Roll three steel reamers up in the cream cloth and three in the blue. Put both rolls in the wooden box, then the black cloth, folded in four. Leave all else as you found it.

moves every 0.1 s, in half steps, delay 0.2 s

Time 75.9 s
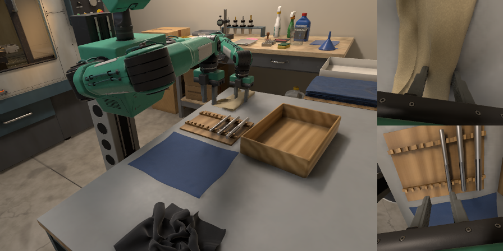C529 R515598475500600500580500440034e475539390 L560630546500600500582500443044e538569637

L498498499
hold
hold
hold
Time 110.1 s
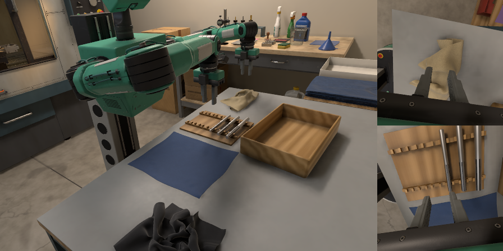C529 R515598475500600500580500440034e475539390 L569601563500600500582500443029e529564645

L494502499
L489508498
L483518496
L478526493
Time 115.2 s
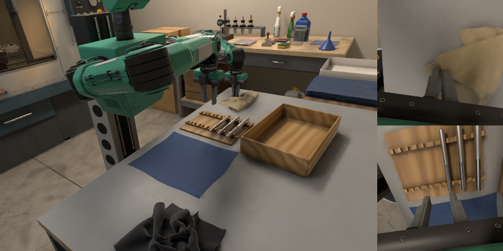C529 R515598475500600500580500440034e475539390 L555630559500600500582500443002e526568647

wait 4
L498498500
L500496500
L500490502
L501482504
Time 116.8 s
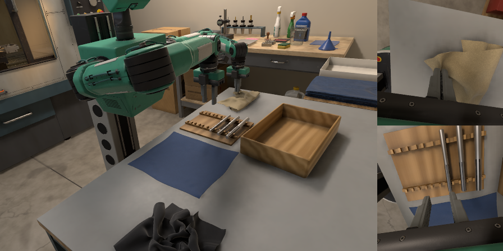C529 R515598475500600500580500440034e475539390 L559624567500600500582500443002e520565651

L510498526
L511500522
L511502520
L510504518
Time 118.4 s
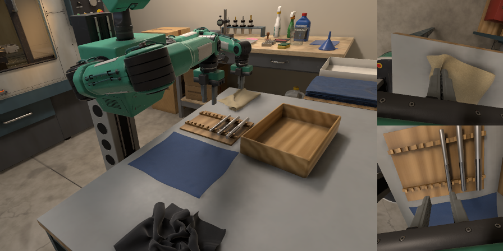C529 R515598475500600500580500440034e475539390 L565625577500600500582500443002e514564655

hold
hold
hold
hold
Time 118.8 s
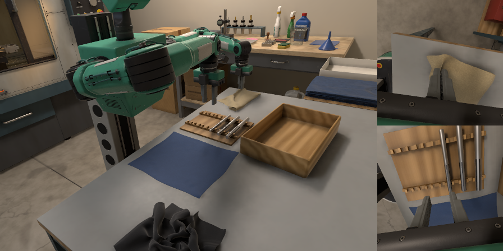C529 R515598475500600500580500440034e475539390 L565625577500600500582500443002e514564655

L497498497 B499501500
L498498492 B498503500
L499498488 B497505500
L501498485 B495506500
L502498481 B494508500
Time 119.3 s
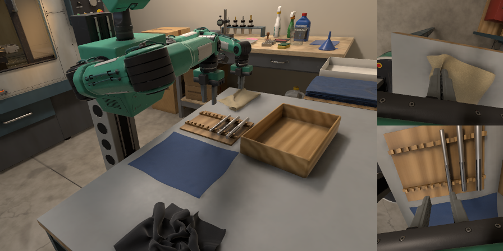C529 R515598475500600500580500440034e475539391 L565625577500600500582500443002e516564656

L501496477 B493509500
L500498475 B493510500
L502498473 B492511500
L501498471 B491512500
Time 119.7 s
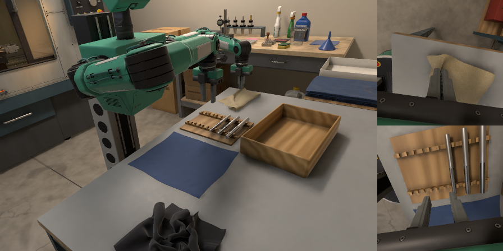C529 R515598480500600500580500440034e475539396 L565625577500600500582500443002e519565658

L501498469 B491513500
L501498469 B491513501
L503498469 B491513501
L503498469 B490513500
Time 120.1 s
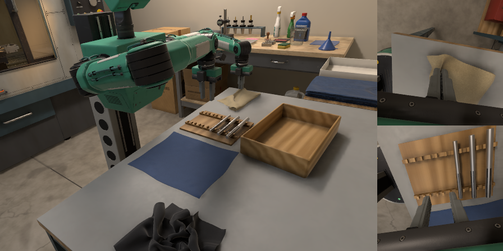C529 R514598486500600500580500440034e474539402 L565625577500600500582500443002e524567661

L503496469 B491512500
L501496471 B491511500
L500498473 B492511500
L500498475 B493510500
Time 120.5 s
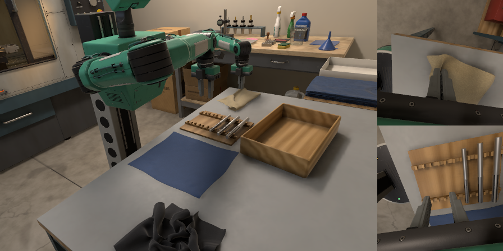C529 R513598493500600500580500440034e473539409 L566625578500600500582500443002e528569663

L502498481 B494508500
L502498483 B495507500
L499496486 B496506500
L498496490e509492494 B497504500
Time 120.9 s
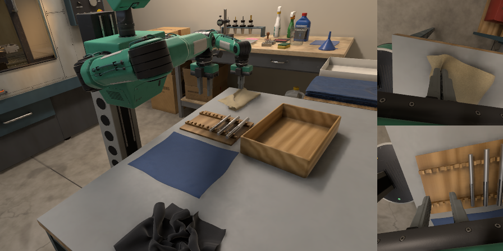C529 R512598498500600500580500440034e472539414 L566626578500600500582500443002e531570664

L499498494e506496492
Le503500497
hold
hold
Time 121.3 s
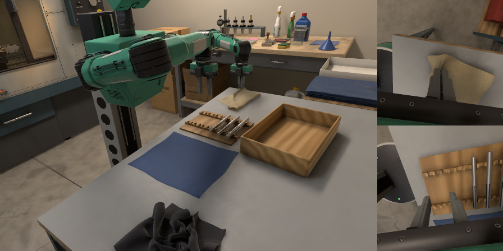C529 R512598500500600500580500440034e472539415 L566625578500600500582500443002e532569664

hold
hold
hold
R501500506
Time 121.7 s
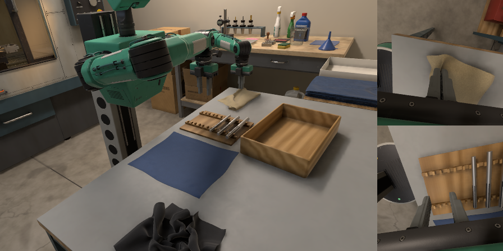C529 R512598500500600500580500440034e472539415 L566625578500600500582500443002e532569665

R506504517500500500496
R514508534500498500500
R522512548500498500496
R527516561500498500500
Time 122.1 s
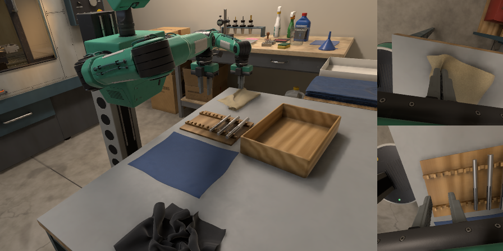C529 R515599505500600500580500440026e475539418 L566625578500600500582500443002e532569665

R531518569500498500497
R533518570500498498500
R531516569500498498500
R527518563
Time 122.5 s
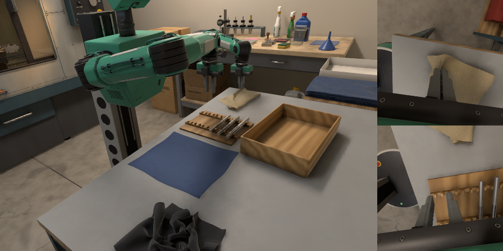C529 R521603518500600500581500441023e486541431 L566626578500600500582500443002e532569665

R526520556502498500500
R522520548
R518520543501498498497
R518520541500500498500
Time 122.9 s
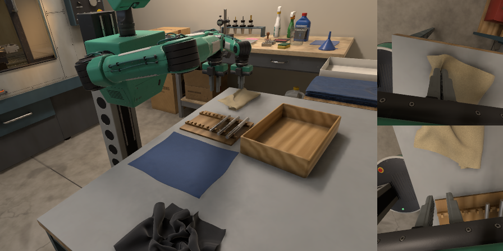C529 R527608532499600500582501442023e493544444 L566626578500600500582500443002e532569664

R517520539
R515522538
R515522538
R514522534
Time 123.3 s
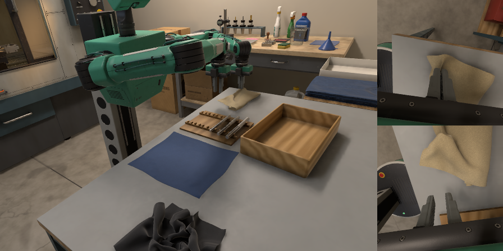C529 R531613541499600500582500442020e497547453 L566626578500600500582500443002e532569664

R511522528
R507522519
R503520512
R501514504
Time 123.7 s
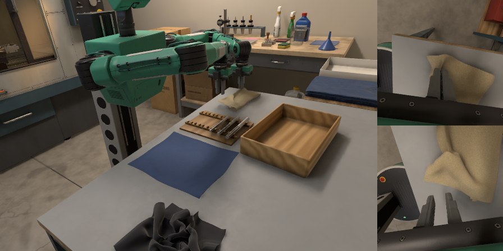C529 R534619546500600500582500442020e499551460 L566626578500600500582500443002e532569664

R498508500
R498504500
hold
hold
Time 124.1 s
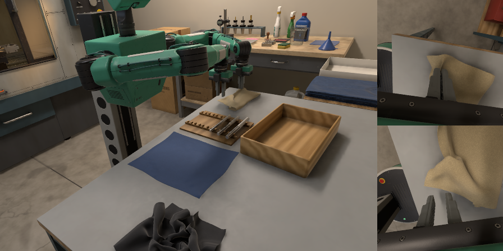C529 R534620547500600500582500442020e500552460 L566625578500600500582500443002e532569664

hold
R498500500
R499502502
R500506508
R503510512
R503512514
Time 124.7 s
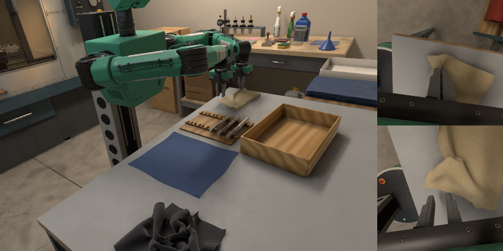C529 R535621548500600500582500442020e500553461 L566625578500600500582500443002e532569664

R504514516
R503516514
R502516508
R501514504
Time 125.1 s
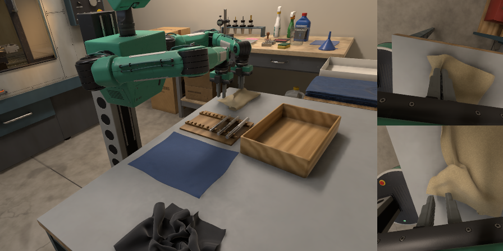C529 R536624551500600500582500442020e501555465 L566626578500600500582500443002e532569664

R498512500
R496508501
R496504499
hold
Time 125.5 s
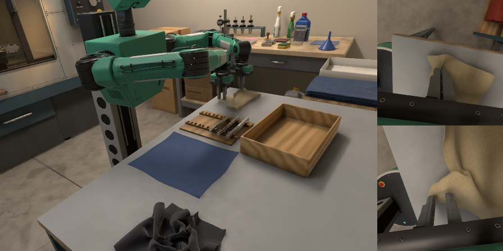C529 R536628551500600500582500442020e501557466 L566625578500600500582500443002e532569664

hold
R498498500
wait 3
R498500499
hold
R498502499
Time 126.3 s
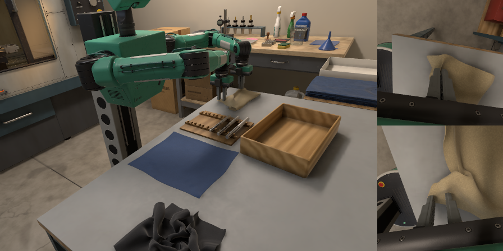C529 R536628551500600500582500442020e501557466 L566625578500600500582500443002e532569664

R498504500
R498504500
R498502500
R500504498500500500492
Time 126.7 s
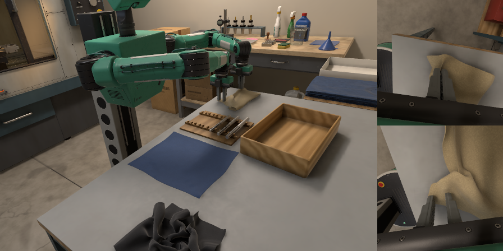C529 R536629552500600500582500442020e502557466 L566625578500600500582500443002e532569664

R501504498
R503502495500500500491
R503502495
R503502495500500498495
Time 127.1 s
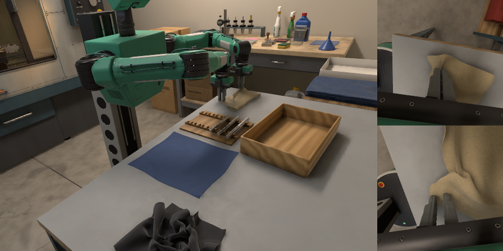C529 R536629551500600500582500442010e502558466 L565625578500600500582500443002e532569664

R503502493500500498495
R503502493
hold
R500504498
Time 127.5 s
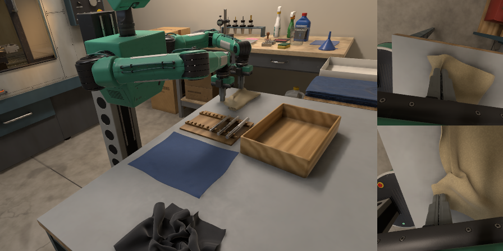C529 R537629551500600500582500442000e501558465 L566626578500600500582500443002e532569664

R498502499500500500500
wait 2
R498496499
R500494498
R500490498
R500484498500500500516
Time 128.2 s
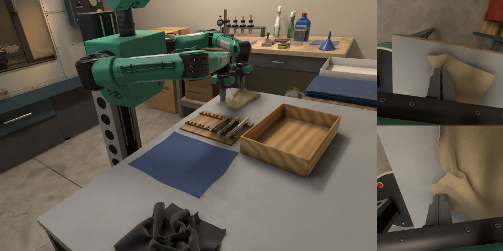C529 R538629550500600500582500443000e501557465 L566626578500600500582500443002e532569664

R503486493
R506492490500500500522
R507496488
R507500488
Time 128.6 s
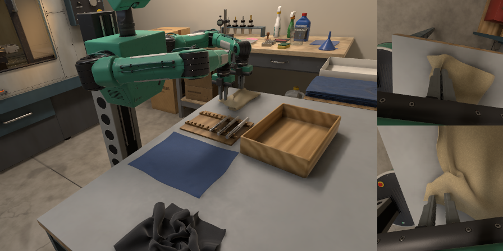C529 R538627550500600500582500443026e501556464 L566625578500600500582500443002e532569664

R504504493
R500506498
R498506499
R498506499
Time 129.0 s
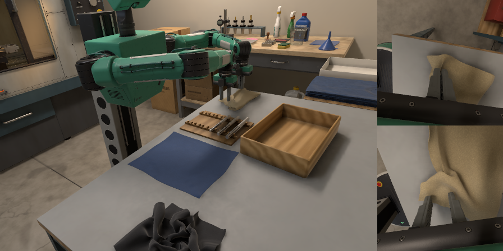C529 R540627548500600500582500443029e501557464 L566625578500600500582500443002e532569664

hold
hold
hold
hold
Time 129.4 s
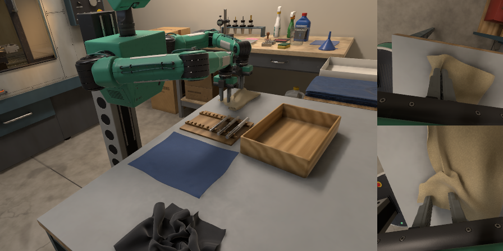C529 R540629548500600500582500443029e501558464 L566625578500600500582500443002e532569664

R496502499
R496504499
R498506500
R498506500
hold
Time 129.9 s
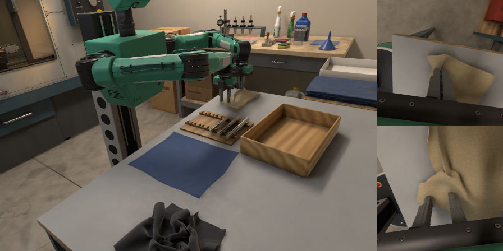C529 R540629548500600500582500443029e501558464 L565625578500600500582500443002e532569664

R498506499500500500493
hold
R498504499
hold
R500504498498500499495
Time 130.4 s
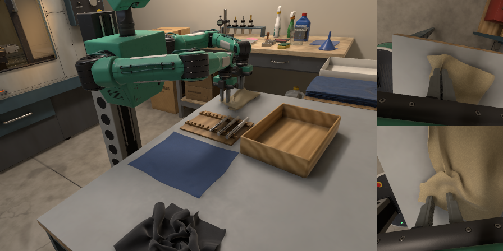C529 R540629548500600500582501443023e501558464 L565625578500600500582500443002e532569664

hold
hold
R498506499
R498506499500500500493
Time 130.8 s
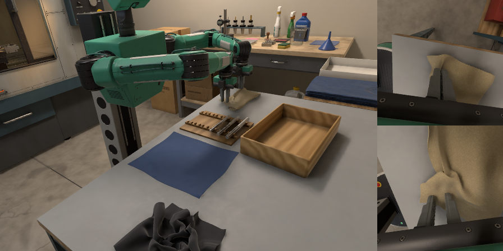C529 R540629548500600500582500443018e501558464 L565625578500600500582500443002e532569664

R498504499
hold
hold
R500504498500500498497
R500506498500500498497
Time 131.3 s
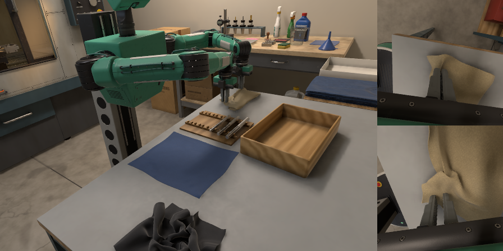C529 R540629548500600500582500443012e501558464 L566625578500600500582500443002e532569664

hold
R498504499
R498504499500500500495
hold
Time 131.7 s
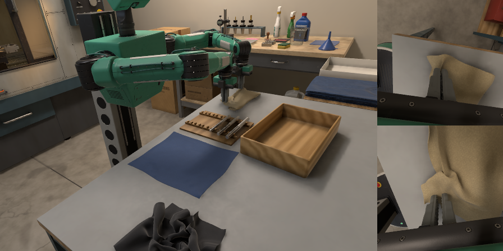C529 R540629548500600500582500443008e501558464 L565625578500600500582500443002e532569664

hold
hold
R500506498
hold
hold
R498504499
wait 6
R498506499
hold
hold
R500504498
hold
hold
R498506499
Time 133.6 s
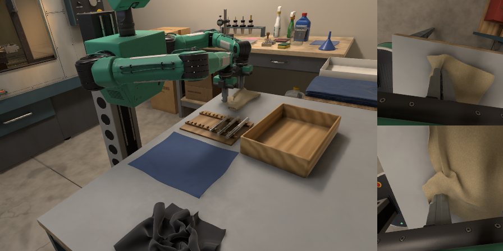C529 R540629548500600500582500443000e501558464 L566625578500600500582500443002e532569664

hold
R498504499
hold
hold
hold
hold
hold
R498506499
hold
R498504499
hold
hold
hold
hold
R498506499
hold
R498504499
hold
hold
hold
R498506499
hold
R498504499
hold
hold
hold
hold
R498506499
hold
R498504499
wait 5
R497504497
R495504495
R492502492
R487502487
R482502484
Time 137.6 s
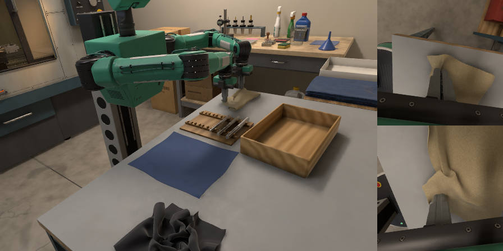C529 R540629547500600500582500443000e501558463 L566626578500600500582500443002e532569664

R479502480
R478502478
R478502478
R478502478
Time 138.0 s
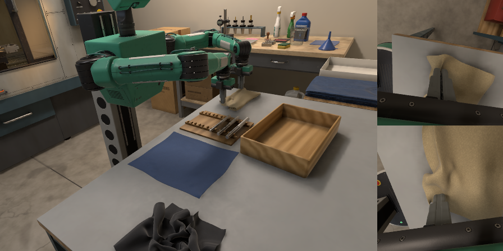C529 R536629544500600500582500443000e500557458 L566625578500600500582500443002e532569664

R480502478
R478502478
R480502478
R480502478
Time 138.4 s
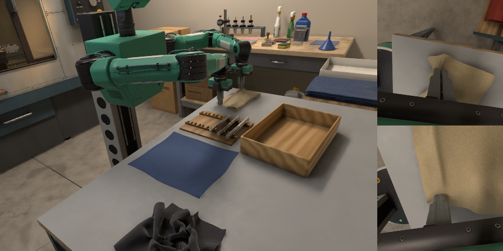C529 R532629540501600500582500443000e499556454 L565625578500600500582500443002e532569664

R481502480
R486502483
R489502488
hold
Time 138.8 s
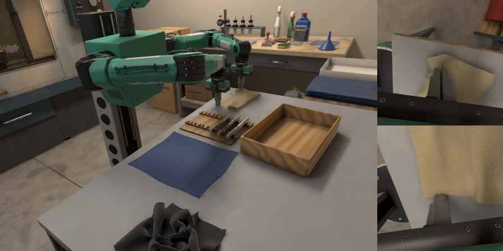C529 R529629536501600500582500443000e497556449 L565625578500600500582500443002e532569664

R495500497
hold
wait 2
R498494499
R498490499
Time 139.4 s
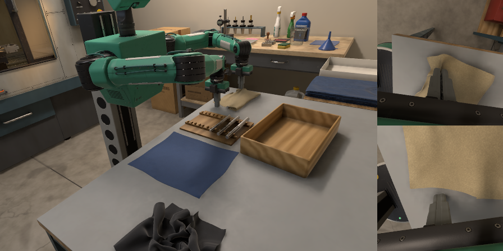C529 R529630535500600500582500443000e497556449 L566625578500600500582500443002e532569664

R498486500
R498482500500502500512
R502480501
R508482500500500500528
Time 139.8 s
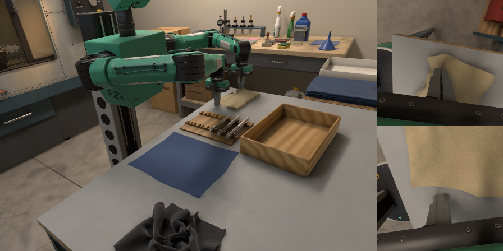C529 R529627535500600500582500442000e497555449 L566625578500600500582500443002e532569664

R510484500
R510486500500500500536
R508488500
R506490499
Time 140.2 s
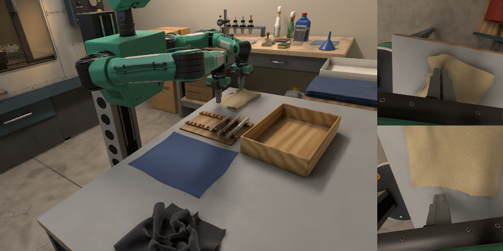C529 R531624535500600500582500442015e497553449 L566625578500600500582500443002e532569664

hold
R500496498
hold
hold
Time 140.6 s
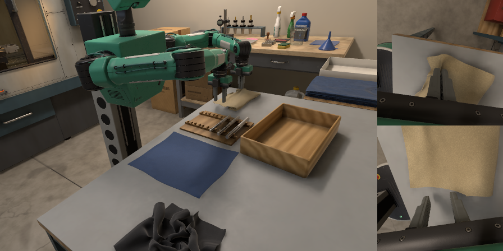C529 R532623535500600500582500442036e497553450 L566625578500600500582500443002e532569664

R497500507
R499500513500500500503
R501500522
R502502533
R502502536
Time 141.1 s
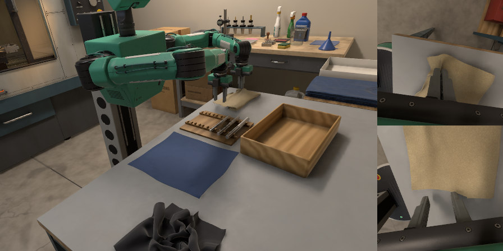C529 R533623538500600500582500442039e498553452 L566625578500600500582500443002e532569664

R502504536
R500508527
R500512516
R499514506
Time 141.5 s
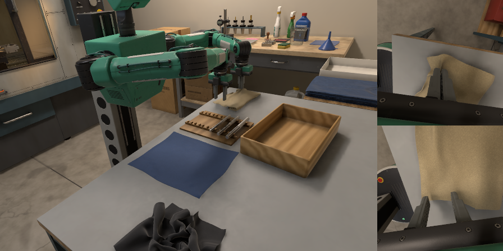C529 R533625545499600500582500442039e500554459 L566626578500600500582500443002e532569664

R498516500
R498512499
R498506500
R498502500
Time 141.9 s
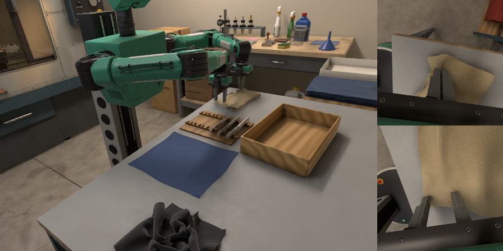C529 R534628546500600500582500442039e500556460 L566625578500600500582500443002e532569664

hold
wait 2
R496500499
R496504499
R498504499
